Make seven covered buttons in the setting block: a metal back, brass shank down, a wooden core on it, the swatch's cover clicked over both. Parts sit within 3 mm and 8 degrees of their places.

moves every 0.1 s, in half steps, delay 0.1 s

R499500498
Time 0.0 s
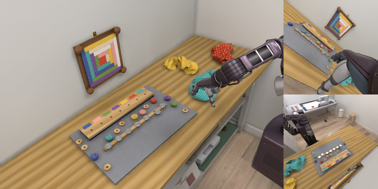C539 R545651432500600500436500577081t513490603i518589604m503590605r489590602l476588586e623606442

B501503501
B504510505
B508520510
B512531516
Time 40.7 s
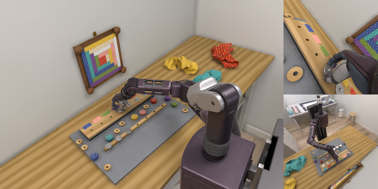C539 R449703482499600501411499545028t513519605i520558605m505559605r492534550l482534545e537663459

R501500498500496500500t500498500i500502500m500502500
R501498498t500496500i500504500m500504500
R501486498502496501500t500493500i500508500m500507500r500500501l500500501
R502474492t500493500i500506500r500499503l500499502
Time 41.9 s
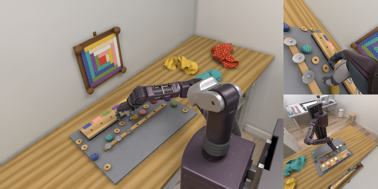C539 R459698455499600502410498544042t512512605i520566606m505567605r492534555l482532549e546662461

R510528467e504500500
R504534486
R500532496
R501524498
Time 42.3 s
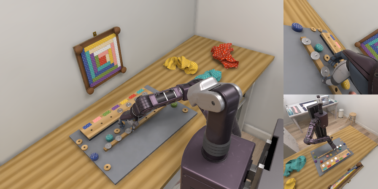C539 R462704447498600502411498545042t512512605i520566606m505567605r492534556l482532550e547663461

R501512498
hold
hold
R498498499t500505500i500495500m500495501
R497498498500502500500
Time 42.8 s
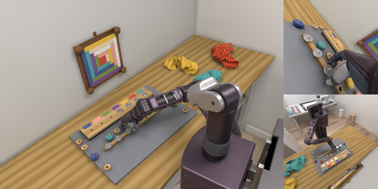C539 R462707447499600501411498545042t512512605i520566606m505567605r492534556l482532550e547664460

R498498496500504500500t500506500i500494500m500495500
R499498497500504500500t500505500i500494500m500494500
R501498498500504500500t500502499i499498499m500498499
Rt500507498i499496499m500496499r500500498l500501498
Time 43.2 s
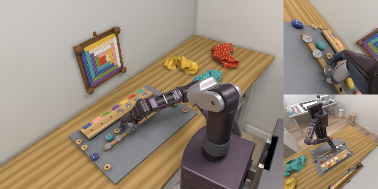C539 R462707447499600501411498547030t513518605i520560606m505561606r492534556l482532550e547664460

R499492497i499498499l501500498
R499484497r500500497
R499472497t501505499l500500498
R496464502i500497500r500500498l500500498e494472506
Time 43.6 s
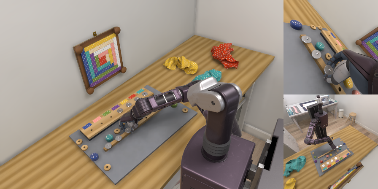C539 R462706447499600501412498548028t512519604i520559605m505560605r492534554l483533548e546664460

R478458522r500500498e484464507
R458458545e475470504
R441466558500498500500t500505499r500501498l500501499e462480498
R435478564500496500500
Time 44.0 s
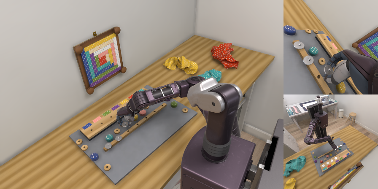C539 R457698452499600501412498548028t513519604i520559605m505560605r492533551l482533547e543658461

R433490567
R433498567502498501500
R444506556502498501500
R460512541502498501500
